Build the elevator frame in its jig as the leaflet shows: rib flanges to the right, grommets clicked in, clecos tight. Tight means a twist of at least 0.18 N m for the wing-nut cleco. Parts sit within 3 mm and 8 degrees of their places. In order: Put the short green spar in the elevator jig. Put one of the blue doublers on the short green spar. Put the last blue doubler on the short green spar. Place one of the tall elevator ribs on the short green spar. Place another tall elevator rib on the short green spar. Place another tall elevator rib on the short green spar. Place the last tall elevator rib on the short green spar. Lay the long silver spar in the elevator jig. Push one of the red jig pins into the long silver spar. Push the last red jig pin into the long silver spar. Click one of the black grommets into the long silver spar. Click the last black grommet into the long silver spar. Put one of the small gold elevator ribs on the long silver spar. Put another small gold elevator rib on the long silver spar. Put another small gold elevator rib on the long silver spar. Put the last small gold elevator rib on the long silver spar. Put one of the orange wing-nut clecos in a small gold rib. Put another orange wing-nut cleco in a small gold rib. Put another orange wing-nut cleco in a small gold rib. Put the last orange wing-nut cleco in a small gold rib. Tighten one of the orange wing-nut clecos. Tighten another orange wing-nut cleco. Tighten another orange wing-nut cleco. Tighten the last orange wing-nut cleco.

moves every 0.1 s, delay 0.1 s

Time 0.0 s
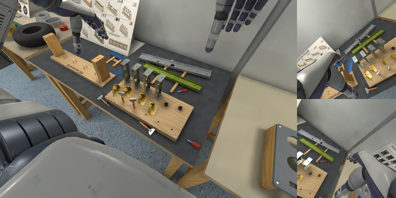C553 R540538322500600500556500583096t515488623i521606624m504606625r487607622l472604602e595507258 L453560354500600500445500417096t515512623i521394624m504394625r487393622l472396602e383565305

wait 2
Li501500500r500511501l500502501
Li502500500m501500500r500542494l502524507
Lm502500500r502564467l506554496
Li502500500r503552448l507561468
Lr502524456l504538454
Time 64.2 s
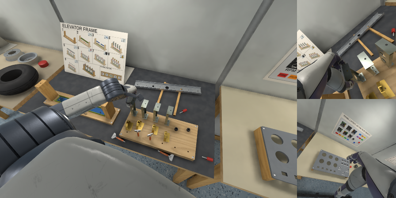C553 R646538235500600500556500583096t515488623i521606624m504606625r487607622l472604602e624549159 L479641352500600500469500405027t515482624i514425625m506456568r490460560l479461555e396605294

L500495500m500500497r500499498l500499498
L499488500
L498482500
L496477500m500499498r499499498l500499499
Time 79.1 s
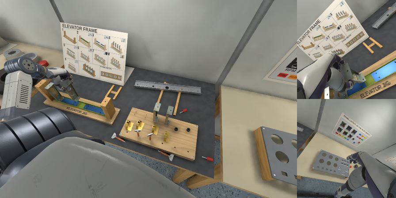C553 R646538235500600500556500583096t515488623i521606624m504606625r487607622l472604602e624549159 L387633372500600499469499405028t515483624i515425625m506455563r490457556l478459551e394609275

L484508499
hold
L500500500
hold
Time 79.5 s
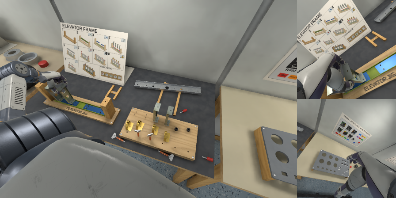C553 R646538235500600500556500583096t515488623i521606624m504606625r487607622l472604602e624549159 L379637372500600499469499405028t515483624i515425625m506455563r490457556l478459551e393609275

hold
L500502500
L500504500
L500505500
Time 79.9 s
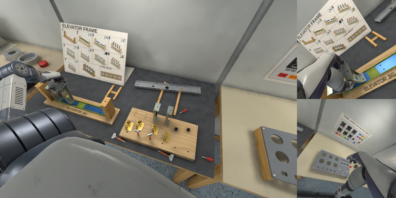C553 R646538235500600500556500583096t515488623i521606624m504606625r487607622l472604602e624549159 L379637372499600499469499405028t515483624i515425625m506455563r490457556l478459551e393609275

L500505500
L500506500500501500500
L500506500
L500506500
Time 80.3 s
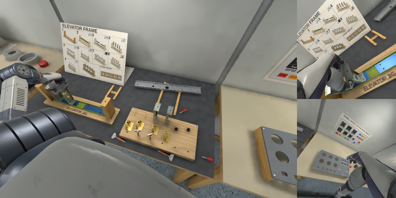C553 R646538235500600500556500583096t515488623i521606624m504606625r487607622l472604602e624549159 L379640372499600499469499405028t515483624i515425625m506455563r490457556l478459551e394609275

L500506500
L500505500
L500504500
L500503500
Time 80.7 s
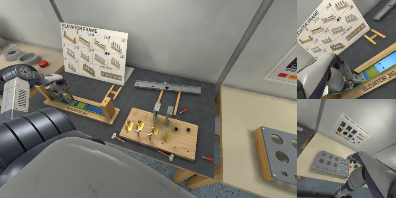C553 R646538235500600500556500583096t515488623i521606624m504606625r487607622l472604602e624549159 L379642372499600499469499405028t515483624i515425625m506455563r490457556l478459551e394610275

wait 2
Lt500489498i501511498
Lt500498500i500502500
Lt500502500i500498500
Lt500504500i500496500
Lt500507500i500492500m500500502r500501501l500501501
Li500493500m500501505r500501502l501502503
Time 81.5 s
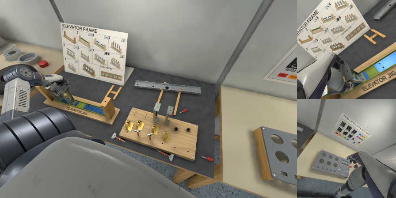C553 R646538235500600500556500583096t515488623i521606624m504606625r487607622l472604602e624549159 L379643372499600499469499405031t515485624i515423626m506455563r490457556l478459551e394610275

Lt500503500i500496500m500500506r500502506l500502505
Lm500500506r500501504
Lm500500506r500503504l500500502
Lr500502503l500499503
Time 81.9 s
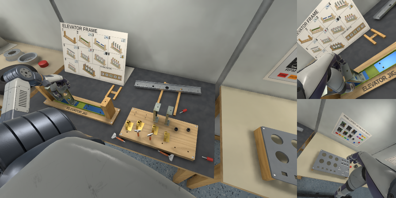C553 R646538235500600500556500583096t515488623i521606624m504606625r487607622l472604602e624549159 L379643372499600499469499405039t514490624i515416626m506456569r490459560l478461555e394610275

Lm500501503r500501503
Lr500500502
Lm500500501r500500502l501500501
L501495500r500500502
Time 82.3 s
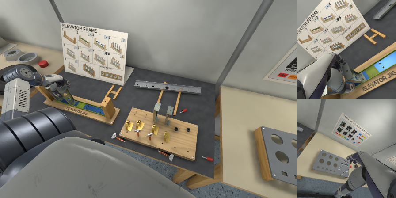C553 R646538235500600500556500583096t515488623i521606624m504606625r487607622l472604602e624549159 L379643372499600499469499405039t515490624i515416626m506457574r490461564l478460558e394610275

L503484499
L511476497i500499500r500499501l500501501
L528476492
L542479487
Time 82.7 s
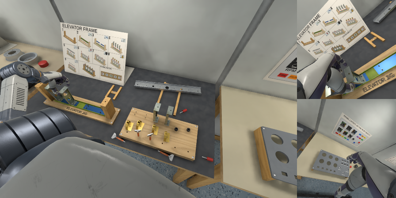C553 R646538235500600500556500583096t515488623i521606624m504606625r487607622l472604602e624549159 L382636371499600499469499405039t514490624i515416626m506456574r490460566l479461559e394609275

L548481485
L551481485
L552484486
L552488487500500499500
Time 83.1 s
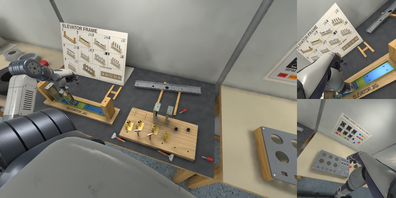C553 R646538235500600500556500583096t515488623i521606624m504606625r487607622l472604602e624549159 L403627365499600500469499405039t514490624i515416626m506456574r490460566l478461559e395612270

L553491488
L554493488
L554496488
L555499489
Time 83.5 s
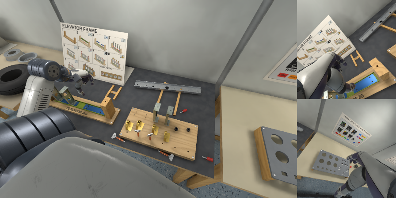C553 R646538235500600500556500583096t515488623i521606624m504606625r487607622l472604602e624549159 L426624360499600500469500405039t514490624i515416626m506456574r490460566l478461559e398615269

L555500490
L555501490
L554503490
L555504489
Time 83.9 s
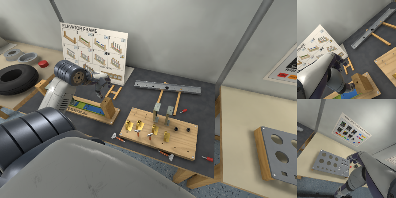C553 R646538235500600500556500583096t515488623i521606624m504606625r487607622l472604602e624549159 L450624355499600500469500405039t514490624i515416626m506456574r490460566l478461559e402618273

L556504488501500499500
L555504488
L555504488
L555504488
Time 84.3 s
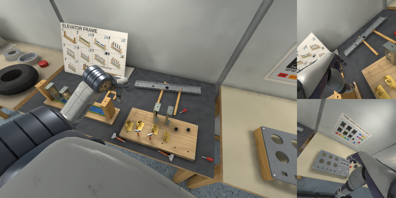C553 R646538235500600500556500583096t515488623i521606624m504606625r487607622l472604602e624549159 L473626350500600501469501405039t514490624i515416626m506456574r490460566l478461559e409622283

L554505488
L553506488
L551506488
L546505489
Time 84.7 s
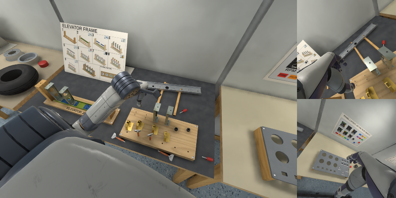C553 R646538235500600500556500583096t515488623i521606624m504606625r487607622l472604602e624549159 L496628345500600501469501405039t514490624i515416626m506456574r490460566l478461559e425627293

L536504491
L524502494
L511501497
hold
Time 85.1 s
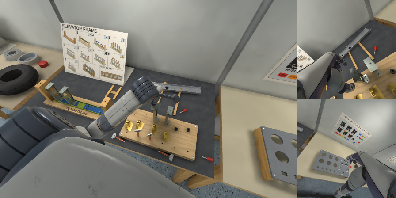C553 R646538235500600500556500583096t515488623i521606624m504606625r487607622l472604602e623549159 L510629342500600501469501405039t515490624i515416626m506456574r490460566l478461559e438630297

hold
L500500500
L500503500
L500512500
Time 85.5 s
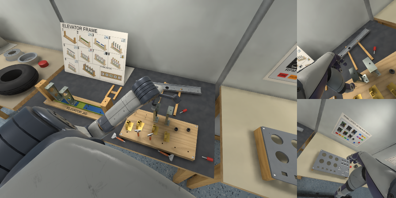C553 R646538235500600500556500583096t515488623i521606624m504606625r487607622l472604602e624549159 L510629342500600501469501405039t514490624i515416626m506456574r490460566l478461559e439630297

L500518500499499500500
L500520500
L500518500
L500516500
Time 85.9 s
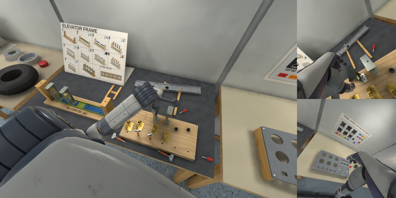C553 R646538235500600500556500583096t515488623i521606624m504606625r487607622l472604602e624549159 L510637342500600500470500405039t514490624i515416626m506456574r490460566l478461559e437631293

L500512500
hold
L500502500
hold
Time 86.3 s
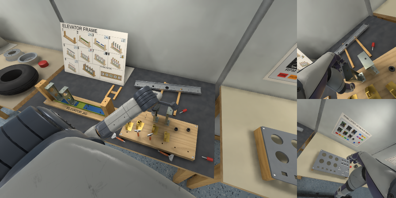C553 R646538235500600500556500583096t515488623i521606624m504606625r487607622l472604602e624549159 L510641342500600500470500405039t514490624i515416626m506456574r490460566l478461559e435632290

Lt500495500i500504500
hold
Li500504500
Lt501496500i500505500
Li500505500
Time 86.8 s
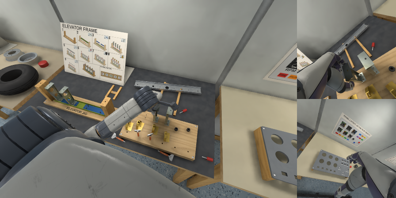C553 R646538235500600500556500583096t515488623i521606624m504606625r487607622l472604602e624549159 L510641342500600500470500405033t515486624i515420626m506456574r490460566l478461559e435632290

Lt500497500i500505500
Lt500501500i500501500
Lt500495499i500506499m500500499
Lt501488498i501512498m500500497r500500497l501499498
Lt501482497i502517497
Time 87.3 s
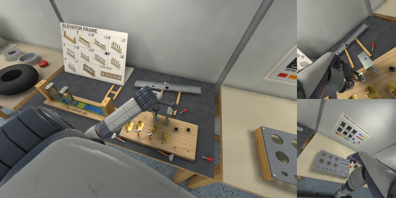C553 R646538235500600500556500583096t515488623i521606624m504606625r487607622l472604602e624549159 L510641342500600500470500405029t515484624i515424625m506456574r490460566l478461559e435632290

Lm500500497r500500497l501500497
Lt501482497i502518496m500500497r500500497l500500498
Lm500500497r500500497l500500498
Lm500500497r500500497l500500498
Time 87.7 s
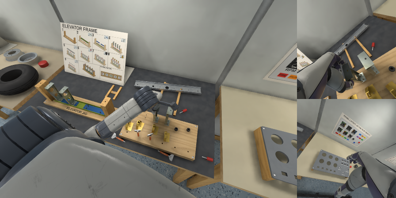C553 R646538235500600500556500583096t515488623i521606624m504606625r487607622l472604602e624549159 L510641342500600500470500405027t515483624i515425625m506456570r490460562l479460556e435632290

Li502517497m500500497r500500497l500499498
L500498500
L500492500m500500497r500499497l500499498
L499486500
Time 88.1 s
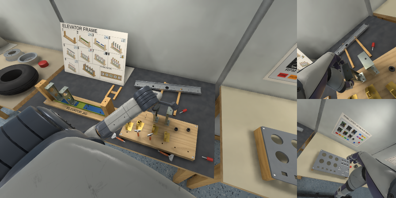C553 R646538235500600500556500583096t515488623i521606624m504606625r487607622l472604602e624549159 L510640342500600500470500405027t515483624i515425625m506456566r490460559l479459554e435632290

L497482501m500500497l500499498
L490479502m500499498r499499499l500499498
L479473505
L470468507
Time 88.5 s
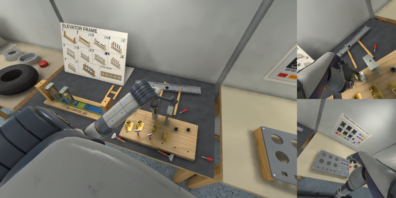C553 R646538235500600500556500583096t515488623i521606624m504606625r487607622l472604602e624549159 L507632343500600500470500405027t515483624i515425625m506456563r490459557l478458551e436631294

L463465509r500498499
L460464509
L456466509e475484513
L454471509e457474512
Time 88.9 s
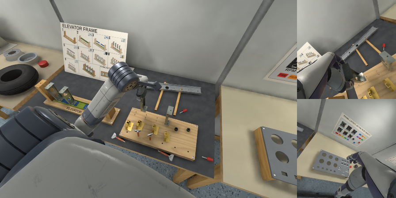C553 R646538235500600500556500583096t515488623i521606624m504606625r487607622l472604602e624549159 L491617346501600500470500405027t515483624i515425625m506455563r490457556l478458551e430627299

L450477509e442465504
L447481509e438462491
L446485509e443465478
L447489509e457475470
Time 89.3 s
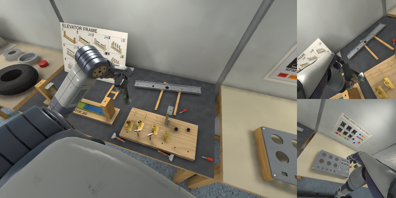C553 R646538235500600500556500583096t515488623i521606624m504606625r487607622l472604602e624549159 L469608350500600500470500405027t515483624i515425625m506455563r490457556l478458551e408614299

L446493509e477491467
L445495509
L445498508
L445502508
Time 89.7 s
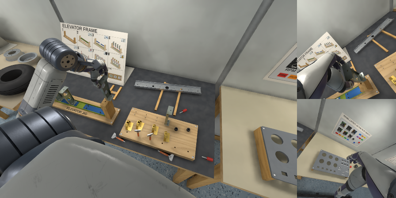C553 R646538235500600500556500583096t515488623i521606624m504606625r487607622l472604602e624549159 L446605354501600500470500405027t515483624i515425625m506455563r490457556l478458551e396609286

L444506509
L445511510
L448517510500500501500
L452525510
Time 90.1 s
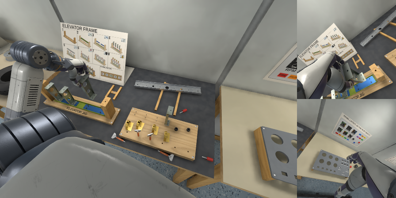C553 R646538235500600500556500583096t515488623i521606624m504606625r487607622l472604602e624549159 L423608358501600499470500405027t515483624i515425625m506455563r490457556l478458551e396611276

L459533511
L467541511
L476545510
L485543508
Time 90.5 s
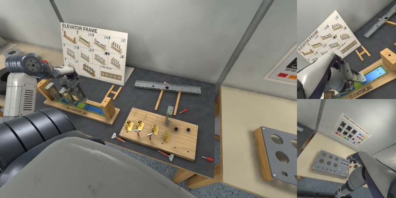C553 R646538235500600500556500583096t515488623i521606624m504606625r487607622l472604602e624549159 L406623362500600499469499405027t515483624i515425625m506455563r490457556l478458551e397614270

L492536506
L496524504
L499511502500500501500
hold
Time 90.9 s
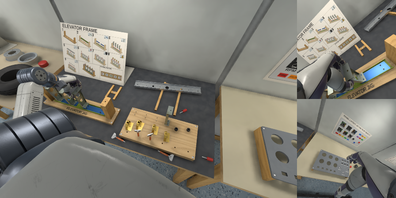C553 R646538235500600500556500583096t515488623i521606624m504606625r487607622l472604602e624549159 L402637364500600499470499405027t515483624i515425625m506455563r490457556l478458551e400617267

hold
hold
L500501500
L500503500
L500505500
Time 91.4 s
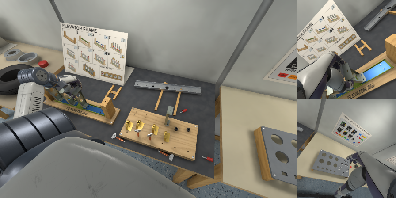C553 R646538235500600500556500583096t515488623i521606624m504606625r487607622l472604602e624549159 L402637364499600499470499405027t515483624i515425625m506455563r490457556l478458551e400617267

L500506500501500500500
L500506500
L500506500
L500506500
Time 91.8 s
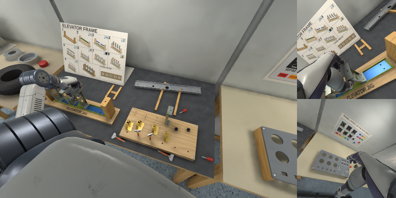C553 R646538235500600500556500583096t515488623i521606624m504606625r487607622l472604602e624549159 L402639364499600500470500405027t515483624i515425625m506455563r490457556l478458551e401618266

L500506500
L500505500
L500505500
hold
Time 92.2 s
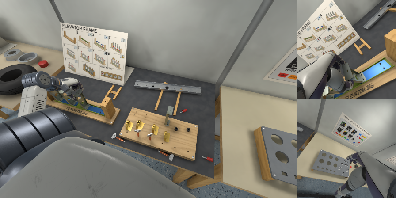C553 R646538235500600500556500583096t515488623i521606624m504606625r487607622l472604602e624549159 L403642364499600500470500405027t515483624i515425625m506455563r490457556l478458551e402618265

L500501500
L500500500
hold
Lt502485498i501514498
Lt501494499i501505499
Lt500501500i500499500
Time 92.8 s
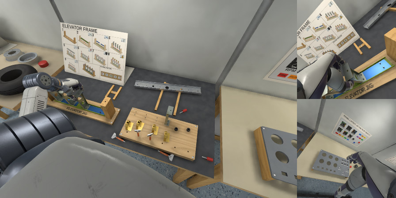C553 R646538235500600500556500583096t515488623i521606624m504606625r487607622l472604602e624549159 L402642364499600500470500405028t515483624i515425625m506455563r490457556l478458551e402619265

Lt499503500i500497500
Lt500505500i500496500
Lt500507500i500493500m500501505r500501502l500501501
Lt500505500i500495500m500500506r500502506l501502505
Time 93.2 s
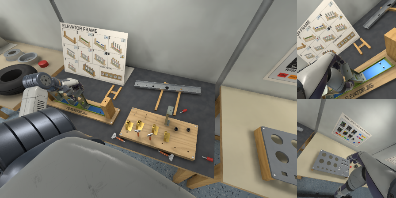C553 R646538235500600500556500583096t515488623i521606624m504606625r487607622l472604602e624549159 L403642364499600500470500405032t515486624i515422625m506455563r490457556l478458551e402619265

Lt500502500m500500506r500501505l500502504
Lm500500506r500501503l501502506
Lm500501505r500502504
Ll501500504
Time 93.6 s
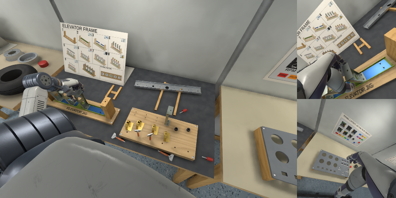C553 R646538235500600500556500583096t515488623i521606624m504606625r487607622l472604602e624549159 L402642364499600500470500405039t515490624i515417625m506456570r490459561l478460555e402619265

Lm500500502r500501503l500500502
Lr500500502
L500499500
L502489499r500499501
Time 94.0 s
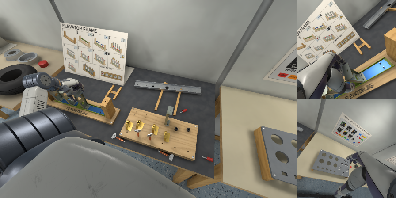C553 R646538235500600500556500583096t515488623i521606624m504606625r487607622l472604602e624549159 L402642364499600500470500405038t515490624i515417625m506456574r490461565l478461559e402619265

L507478498
L522477493
L539482487t500501500i500499500
L550488484
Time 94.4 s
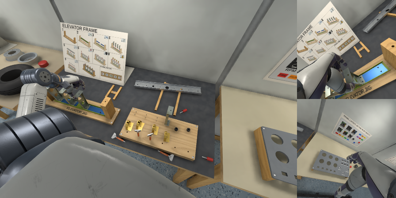C553 R646538235500600500556500583096t515488623i521606624m504606625r487607622l472604602e624549159 L409635362499600500470500405038t515490624i515417625m506456574r490460566l478461559e401618265

L554491485
L555495486
L556497488
L556499488e517512506
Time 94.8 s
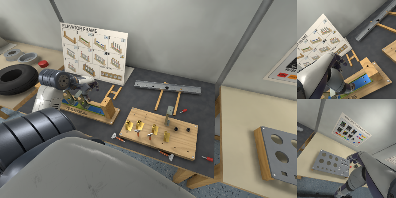C553 R646538235500600500556500583096t515488623i521606624m504606625r487607622l472604602e624549159 L432631356499600500470500405039t515491624i515416625m506456574r490460566l478461559e405621264

L555499489
L556500489
L556501489
L556501489
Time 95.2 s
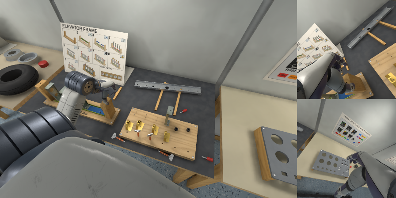C553 R646538235500600500556500583096t515488623i521606624m504606625r487607622l472604602e624549159 L456631351499600500470500405039t515491624i515416625m506456574r490460566l478461559e412626267

L556501489
L556502489500500499500
L557502489
L556501489
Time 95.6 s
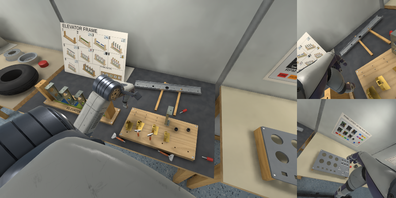C553 R646538235500600500556500583096t515488623i521606624m504606625r487607622l472604602e624549159 L480632347499600500470500405039t515491624i515416625m506456574r490460566l478461559e423631275

L556501489
L556500489
L556499489500501499500
L553498489e540503515
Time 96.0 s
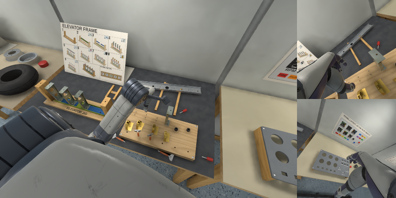C553 R646538235500600500556500583096t515488623i521606624m504606625r487607622l472604602e624549159 L504632342500600500470500405039t515491624i515416625m506456574r490460566l478461559e440635282

L550497489e533498520
L540495490e524495523
L529494492e516493521
L515496496e508495513
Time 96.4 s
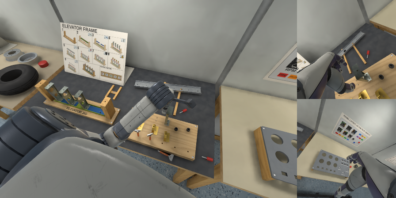C553 R646538235500600500556500583096t515488623i521606624m504606625r487607622l472604602e624549159 L523630338500600501469501405039t515491624i515416625m506456574r490460566l478461559e454635290

hold
L500500499
hold
L500501500
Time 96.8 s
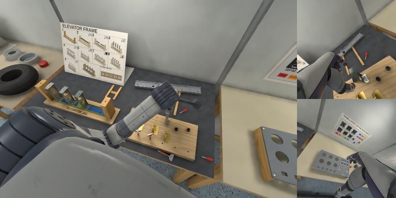C553 R646538235500600500556500583096t515488623i521606624m504606625r487607622l472604602e624549159 L526630337500600500469500405039t515491624i515416625m506456574r490460566l478461559e456634294

L500508500
L500516500
L500519500499500501500
L500518500
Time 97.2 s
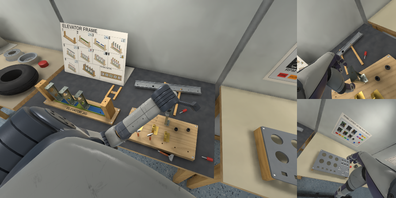C553 R646538235500600500556500583096t515488623i521606624m504606625r487607622l472604602e624549159 L526634337500600500469500405039t515491624i515416625m506456574r490460566l478461559e455634292

L500516500
L500514500
L500508500
L500503500
